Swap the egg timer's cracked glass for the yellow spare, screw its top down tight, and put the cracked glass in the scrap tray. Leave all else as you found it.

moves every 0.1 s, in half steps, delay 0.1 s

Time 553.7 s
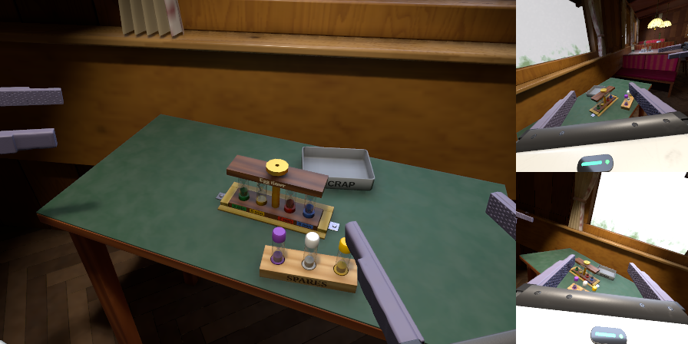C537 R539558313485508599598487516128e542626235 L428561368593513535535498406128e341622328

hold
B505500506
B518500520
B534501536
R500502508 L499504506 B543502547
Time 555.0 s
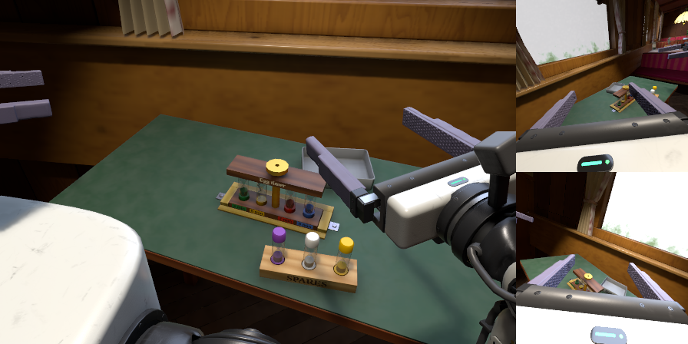C537 R533558353469508595594487532128e549626276 L414561388586513550551498414128e335622334

hold
R492504517
R482508537
R471518559
R467528571498502500500
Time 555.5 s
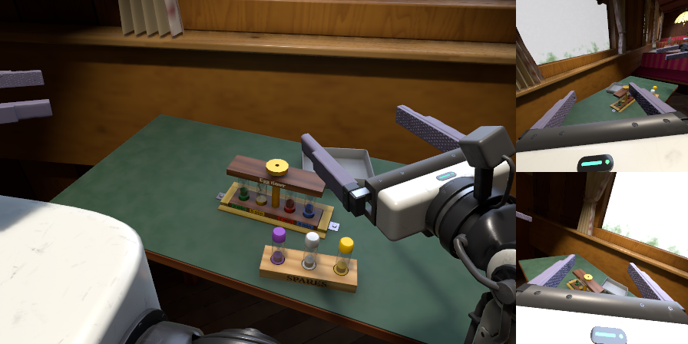C537 R529560361468509594594487532128e548627278 L414561388586513550551498414128e335622334

R470530563485506501500
R479530549473512502500
R484528537467514503500
R487528532465516503500
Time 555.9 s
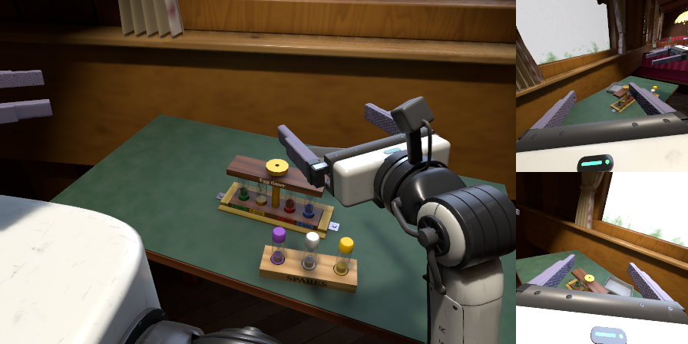C537 R524566373475525594596494528128e558617280 L414561388586513550551498414128e335622334

R489528530465516503500e560402525
R487528530465514503500
R490528529467514503500
R492528527467516503500e519424555
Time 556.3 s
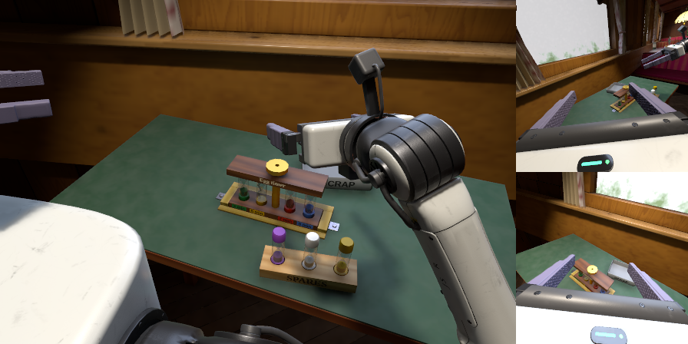C537 R521572379483546587598501518128e569595286 L414561388585513550551498414128e335622334

R490528527467516503500e497452583
R488528526467514503460
R486530526465514503460
R486528526465514501460e476460577
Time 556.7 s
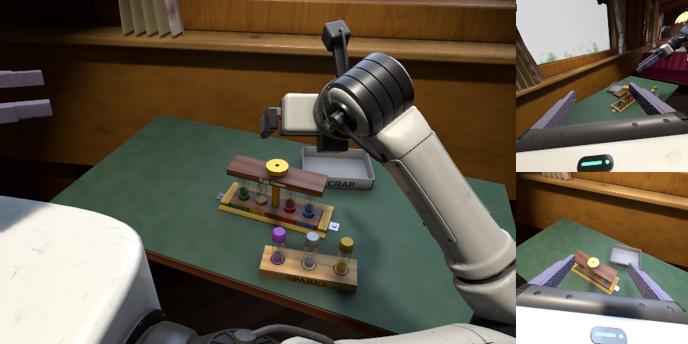C537 R519578385492567574600507505128e566586306 L414561388585513550551498414128e335622334

R485528523465514501500e479448561
R485528521467516503500e479448551
R485530523467516503461e476450548
R487528524467514503500e474454544
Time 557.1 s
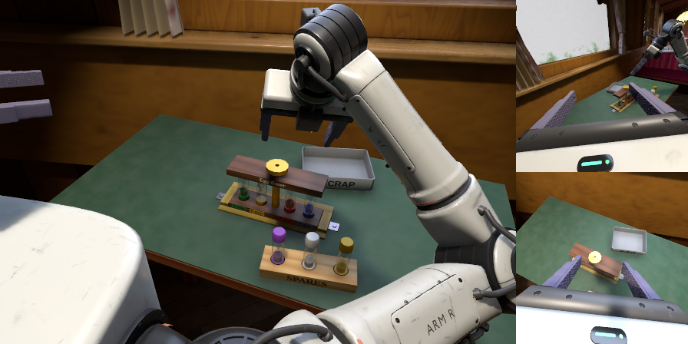C537 R516585390498584554599508491088e561575318 L414561388586513550551498414128e335622334

R487528522467514503500e470456543
R486528519467514503500e467456542 Le502500498
R486530519467514503500e465456538
R486530519467514501500e459454538
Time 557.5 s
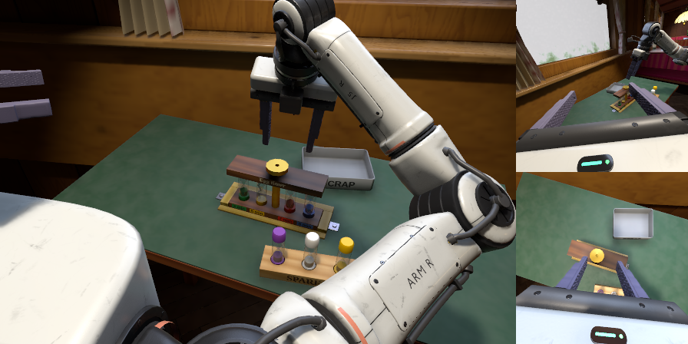C537 R513592396500597526597506476070e554565328 L414561388586512550551498414128e335622333

R486528519467514501500e455462538
R488528518469514504500e454466535
R491530512477512503500e466474524
R494528509485508501500e479488512
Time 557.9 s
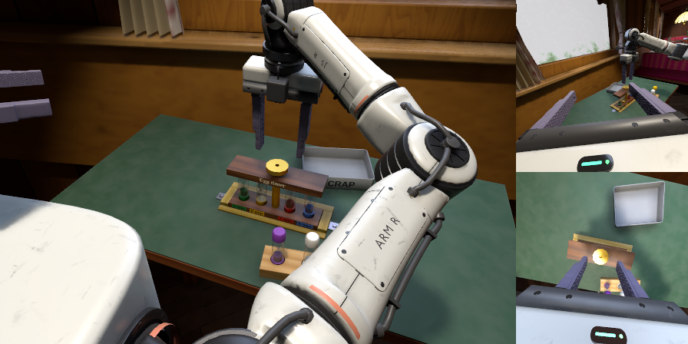C537 R510598399500600504594501466070e544557335 L414561388586513550551498414128e335622334

R497518505e491490504
Re500500500
hold
hold
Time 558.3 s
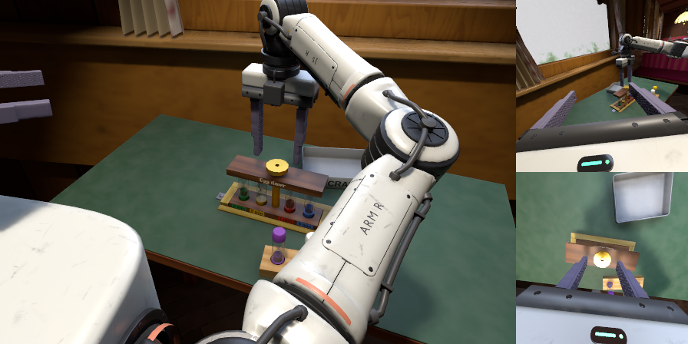C537 R510601400500600500593500464070e543556336 L414561388586513550551498414128e335622334

R500506500500508500494e503494497
R502512500500518500500e503488497
R502518500500528500500e505494495
R500522502500532500500
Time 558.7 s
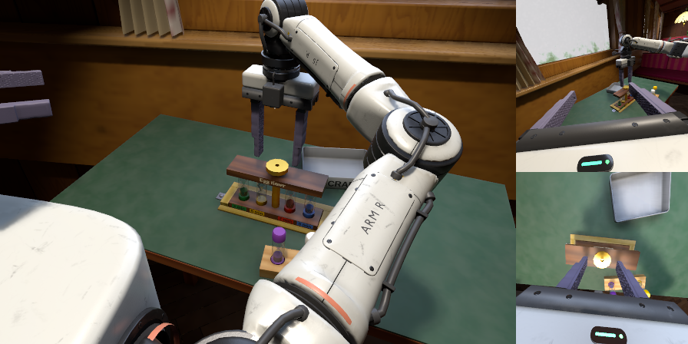C537 R510604400500600500588500452064e544555335 L414561388586512550551498414128e335622334

R500524500500534500500
R500524500500534500500
R500520500500528500500
R500514500500522500500
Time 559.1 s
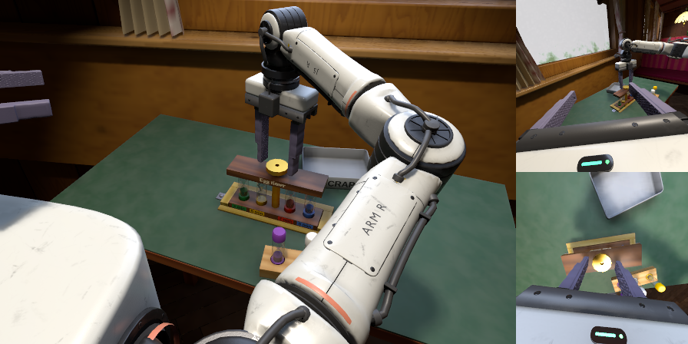C537 R510608400500600500575500434064e544557335 L414561388586513550551498414128e335622334

R500508500500530500500
R500502500500546500500
R500500500500568500500
R500500500500586500500
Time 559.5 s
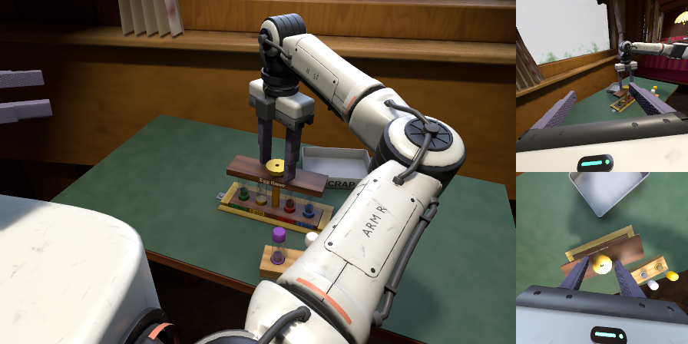C537 R510610400500600500552500415064e545557335 L414561388586513550551498414128e335622334

R500502500500594500500
R500502500500596500500
R500500500500598500500
R500500500500594500500
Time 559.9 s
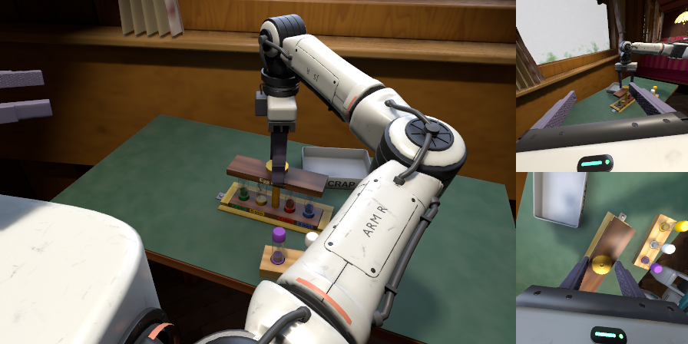C537 R510610400500600500482500402064e545557335 L414561388586513550551498414128e335622334

R500502500500578500500
R500502500500558500469
R500500500500534500500
R500500500500514500500
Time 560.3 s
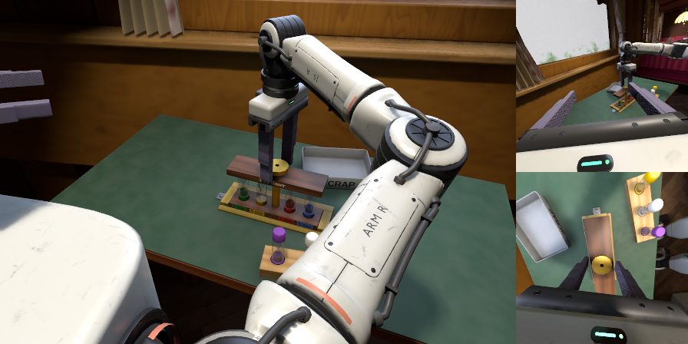C537 R510610400500600500435500424064e545557335 L414561388586513550551498414128e335622334

hold
hold
R500500500
hold
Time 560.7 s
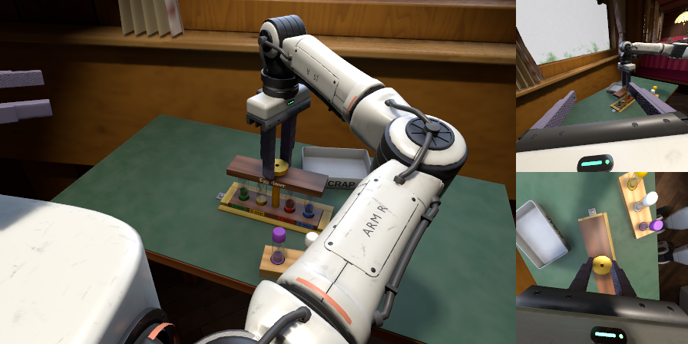C537 R510610400500600500432500427042e545557335 L414561388586513550551498414128e335622334

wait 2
R500500500498486500500
R500500500498470500500
R500500498500452500500
R500500498500434500500
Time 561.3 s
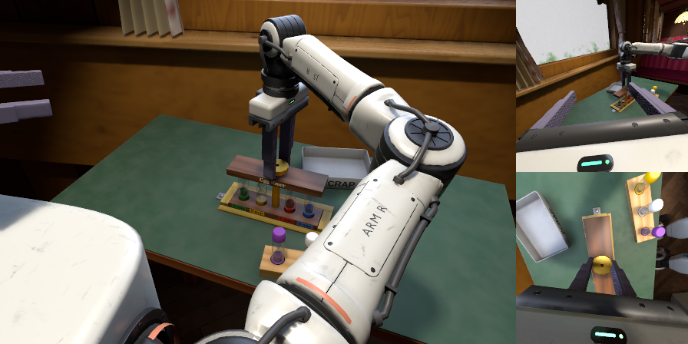C537 R510610400500600500450500414042e545557335 L414561388586513550551498414128e335622334

R500500500498416500500
R500500500500402500500
R500500500500398500500
R500500500500396500500
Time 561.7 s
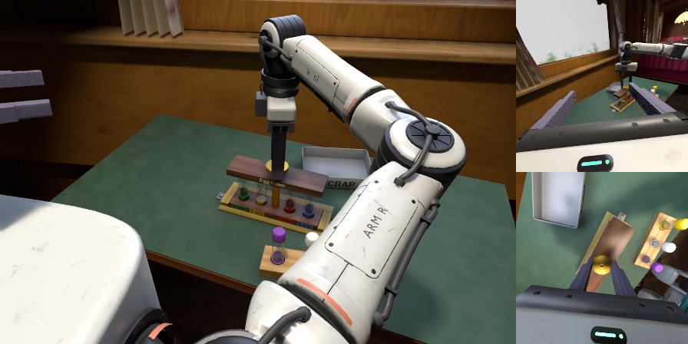C537 R510610400500600500518500402042e545558335 L414561388586513550551498414128e335622334

R500500500500396500500
R500500500500398500500
R500500500500398500500
R500500500500396500500
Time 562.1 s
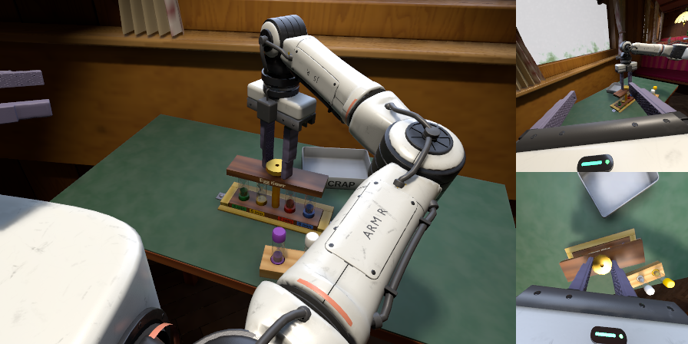C537 R510610400500600500588500453042e545559335 L414561388586513550551498414128e335622334

R500500500500396498500e500496498
R500500500500396500500
R500500502500396500500
R500500500500396500500
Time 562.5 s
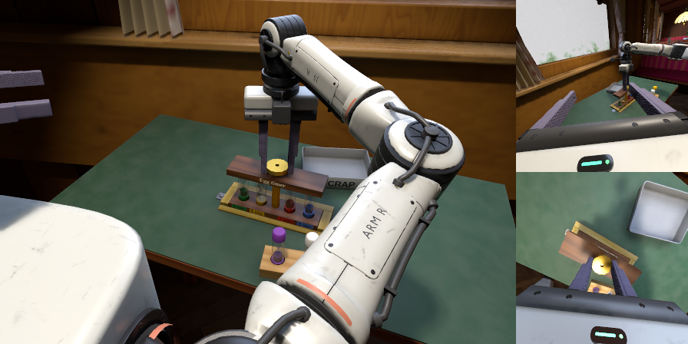C537 R510610400500600500598500520042e545559335 L414561388586513550551498414128e335622334

R500500500500396500500
R500500500500396500500
R500500500502398500500
R500500500502398500500
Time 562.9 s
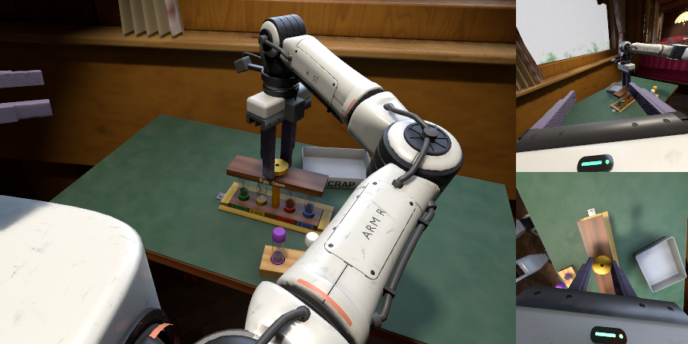C537 R510610400500600500554500584042e545559335 L414561388586513550551498414128e335622334

R500500500500396500500
R500500502500396500500
R500500500500396500500
R500498500500396500500
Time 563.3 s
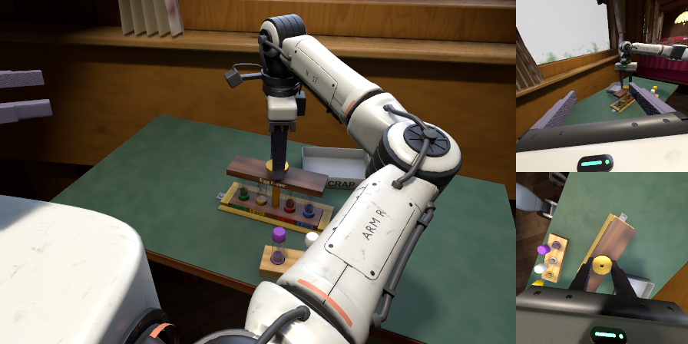C537 R510610400500600500478500597042e544560336 L414561388586513550551498414128e335622334

R500498500500396500500
R500498500500398502500
R500498500500398502500
R500498500500396500500
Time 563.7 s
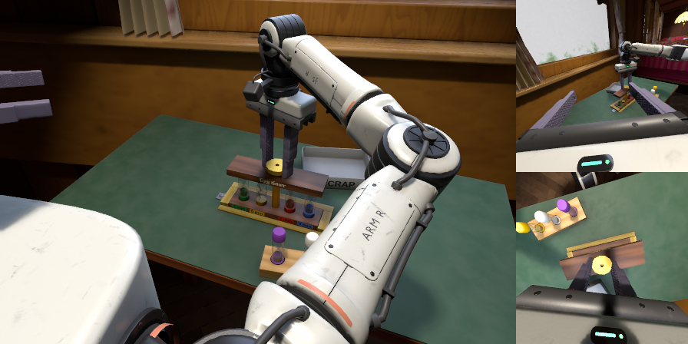C537 R510610400500600500415500553042e544560336 L414561388586513550551498414128e335622334

R500498500500396500500
R500498500500400502500
R500498500500416502500
R498500500500438500512
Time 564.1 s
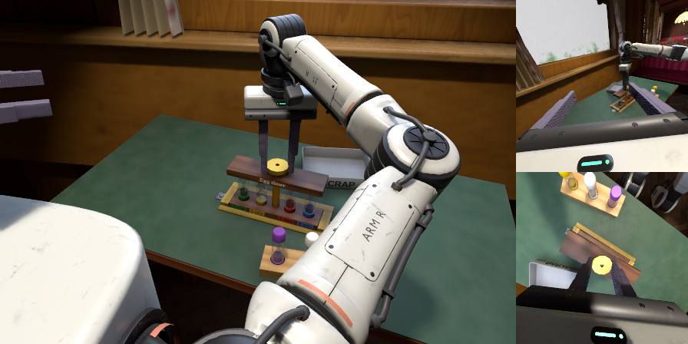C537 R510610400500600500402500482042e544560336 L414561388586513550551498414128e335622334

R498500500500464500500
hold
R500500500500518500500
R500500498500548500500
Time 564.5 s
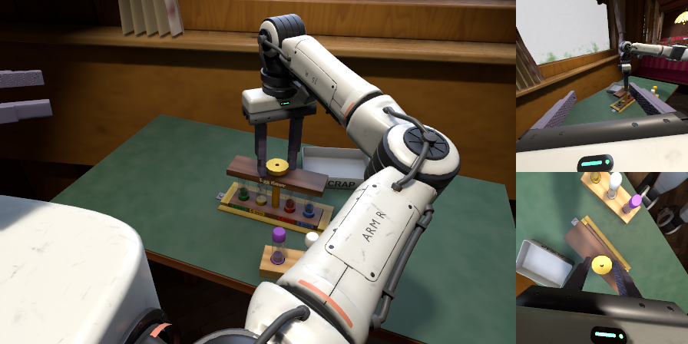C537 R510610400500600500404500472054e544560336 L414561388586513550551498414128e335622334

R502500498500578500500e500490500
R500500500500598502500
R500498500500606502500
R500500500500608500500
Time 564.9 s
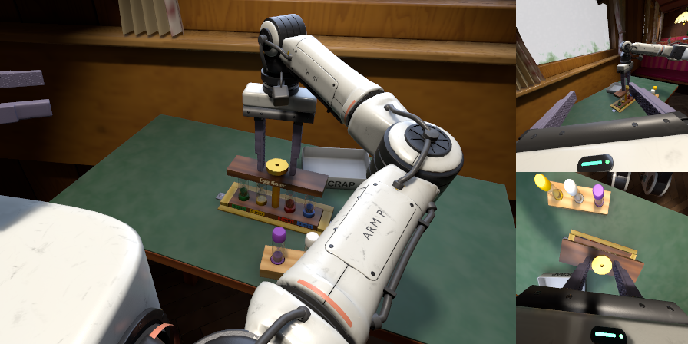C537 R510610400500600500408500540054e545559335 L414561388586513550551498414128e335622334

R500500500500608500500
R500500500500608500500
R500500500500608500500
R500500500500608500500
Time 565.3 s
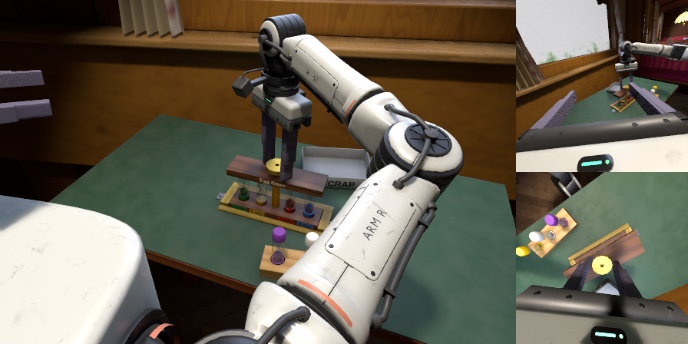C537 R510610400500600500468500595054e545559335 L414561388586513550551498414128e335622334

R500500500500608500500
R500500500500608500500
R500500500500608500500
R500500500500608500500
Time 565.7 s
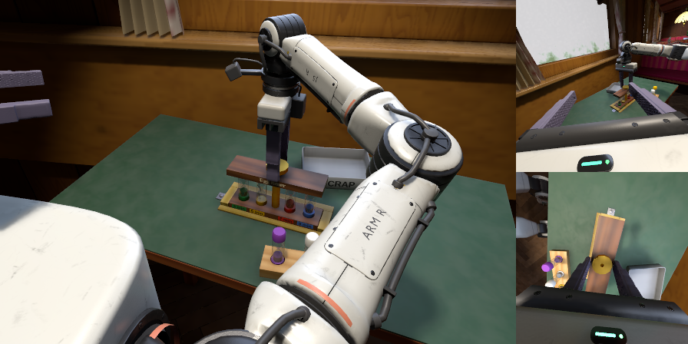C537 R510610400500600500557500582054e544559336 L414561388586513550551498414128e335622334

R500500500500608500500
R500500500500608500500
R500500500502608500500
R500500500502606500500e502492498
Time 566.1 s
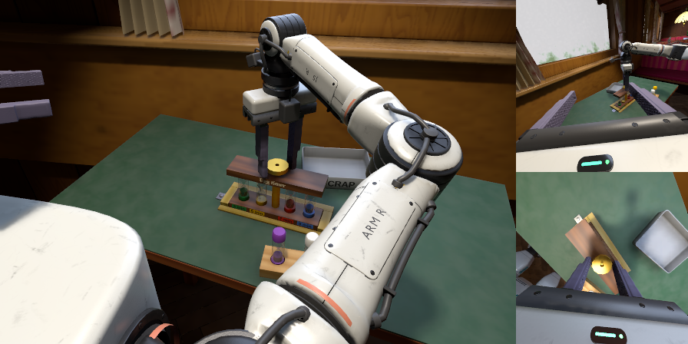C537 R510610400500600500597500523054e545559335 L414561388586513550551498414128e335622334

R500500500500608500500
R500500500500608500500
R500500500500608500500
R500500500500608500500
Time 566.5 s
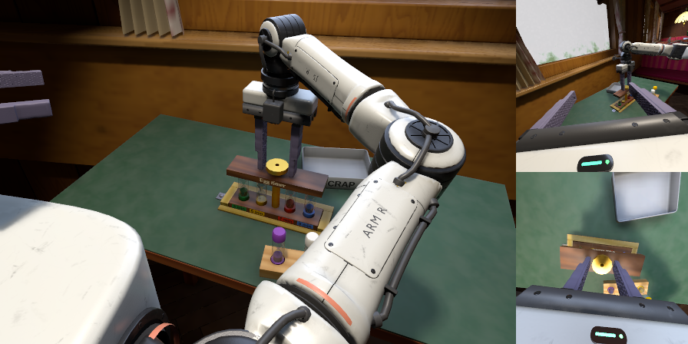C537 R510610400500600500583500444054e545558335 L414561388586513550551498414128e335622334

R500500500500608500500
R500500500500608500500
R500500500500608500500
R500500500500608500500
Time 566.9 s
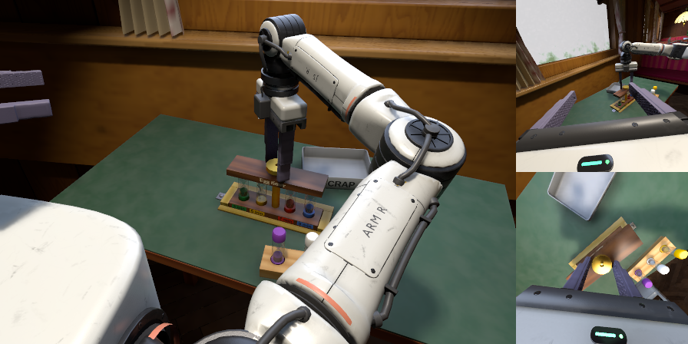C537 R510610400500600500514500401054e545558335 L414561388586513550551498414128e335622334

R500500500500608500500
R500500500500604500500
R500500500500586500500
R500500500500566500478e500492498
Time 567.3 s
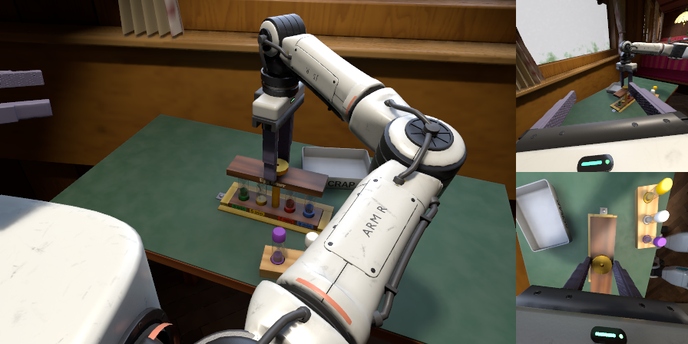C537 R510610400500600500442500418054e545557335 L414561388586513550551498414128e335622334

R500500500500538500500
R500500500500514500500
hold
hold
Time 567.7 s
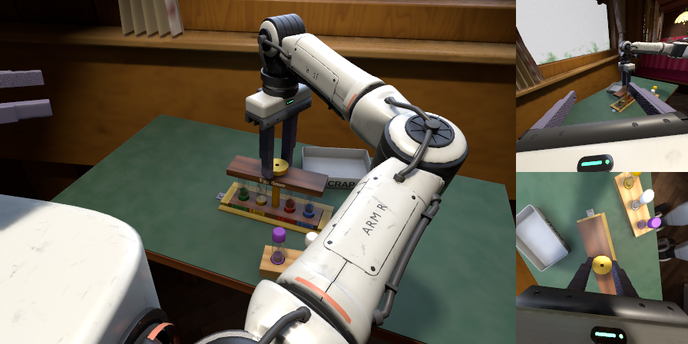C537 R510610400500600500428500430046e545556335 L414561388586513550551498414128e335622334

R500500500500500500500
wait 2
R500500500500478500500
R500500500500450500500
R500500500500424500500
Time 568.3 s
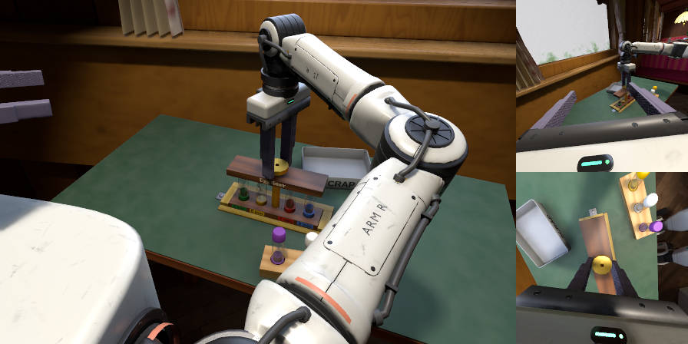C537 R510610400500600500449500414045e545556335 L414561388586513550551498414128e335622334

R500500500500402500500
R500500500500394500500
R500500500500392500500
R500500500500392500500
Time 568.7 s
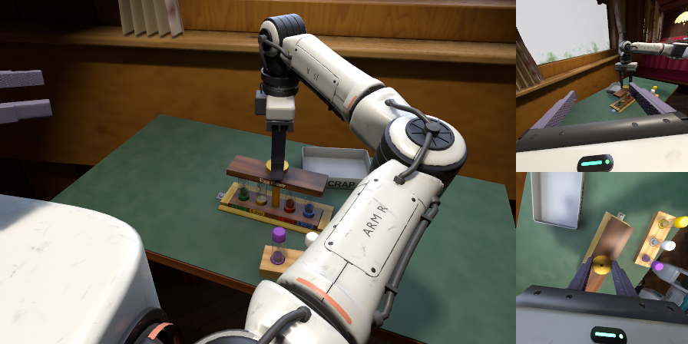C537 R510610400500600500517500401045e545557335 L414561388586513550551498414128e335622334

R500500500500392500500
R500500500500392500500
R500500500500392500500
R500500500500392500500
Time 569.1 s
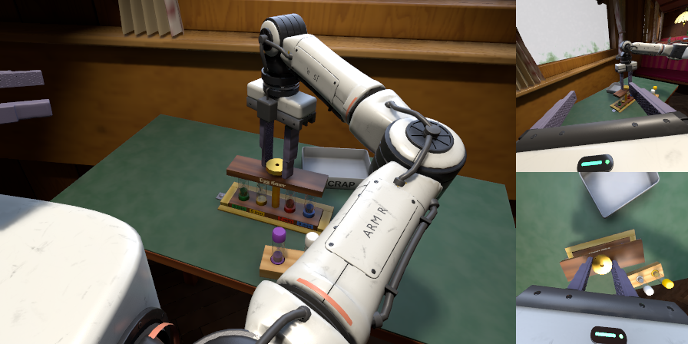C537 R510610400500600500584500446045e545558335 L414561388586513550551498414128e335622334

R500500500500392500500
R500500500500392500500
R500500500500392500500
R500500500500392500500
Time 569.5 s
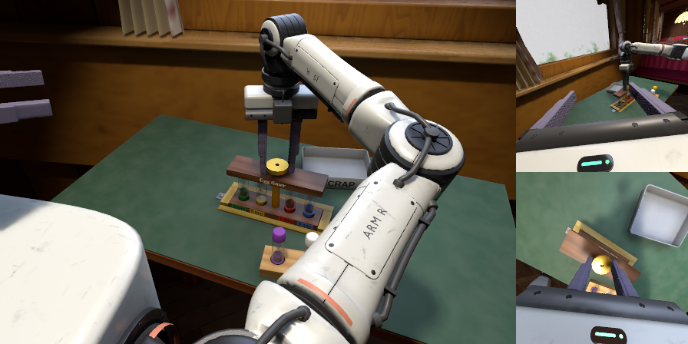C537 R510610400500600500597500526045e545559335 L414561388586513550551498414128e335622334

R500500500500392500500
R500500500500392500500
R500500500500392500500
R500500500500392500500
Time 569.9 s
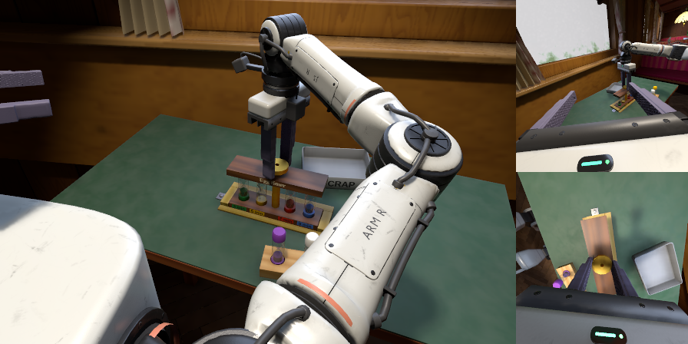C537 R510610400500600500546500589045e544559336 L414561388586513550551498414128e335622334

R500500500500392500500
R500500500502392500500
R500500500502392500500
R500500500500392500500
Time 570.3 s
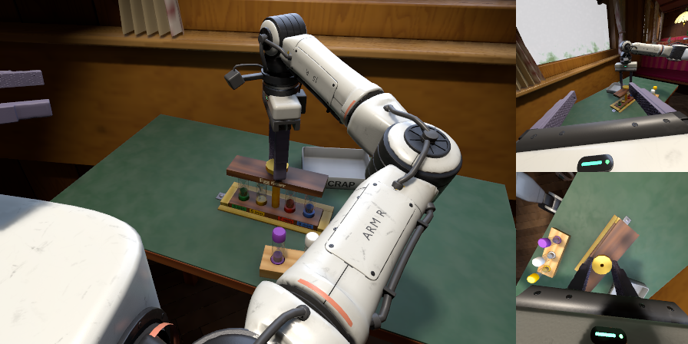C537 R510610400500600500466500594045e544560336 L414561388586513550551498414128e335622334

R500500500500392500500
R500500500500392500500
R500500500500392500500
R500500500500392500500
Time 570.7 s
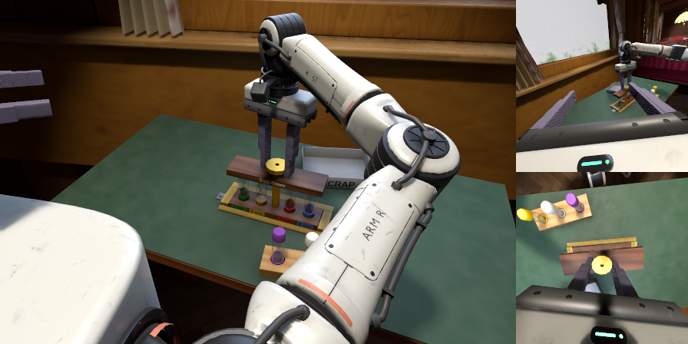C537 R510610400500600500404500528045e544560336 L414561388586513550551498414128e335622334

R500500500500394500500
R500500500500412502500
R500500500500434502510
R500500500500462500500
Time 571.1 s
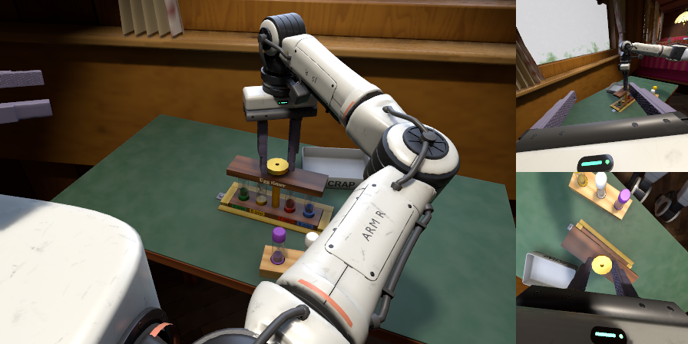C537 R510609400500600500404500472045e544560336 L414561388586513550551498414128e335622334

hold
R500500500500520502500e503494497
R500500500500548502500
R500500500500576500500
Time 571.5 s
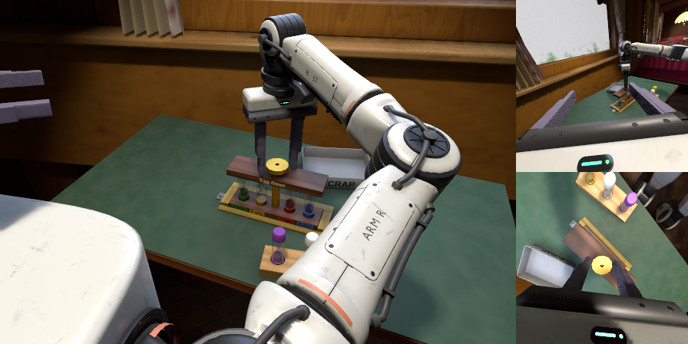C537 R510610400500600500401500484055e544560336 L414561388586513550551498414128e335622334

R500500500500598500500
R500500500500606500500
R500500500500608500500
R500500500500608500500
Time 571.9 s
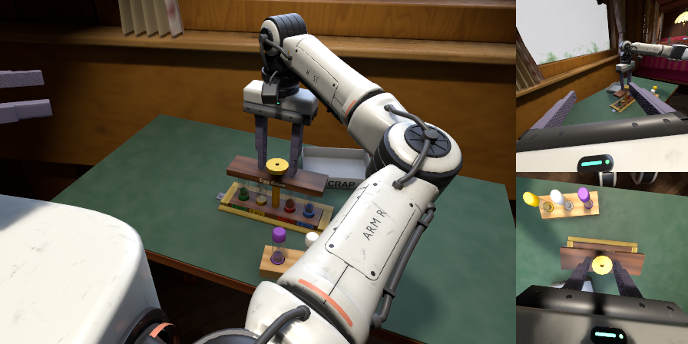C537 R510610400500600500426500567055e544560336 L414561388586513550551498414128e335622334

R500500500500608500500
R500500500500608500500
R500500500500608500500
R498500500500608500500
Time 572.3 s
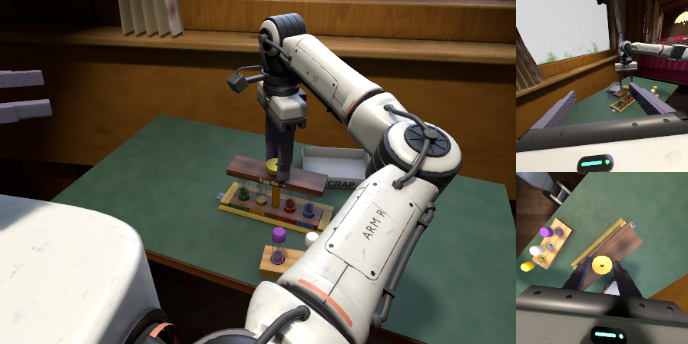C537 R510610400500600500489500599055e544559336 L414561388586513550551498414128e335622334

R498500500500608500500
R500500500500608500500e500492498
R502500500500608500500
R500498500502608500500
